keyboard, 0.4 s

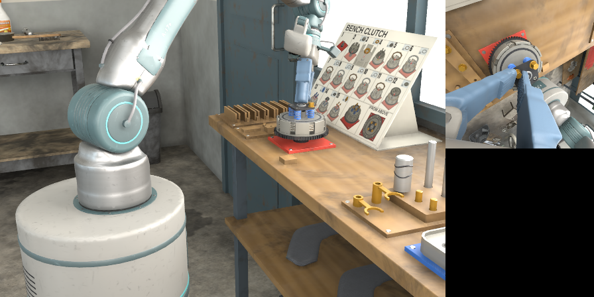R 193 332 1395, -14 90 -40, -29 -43 -86, 8. Base. Camera 437, -1 31 95, 100 3 0

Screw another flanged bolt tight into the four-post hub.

> d1 w3 e14 x8
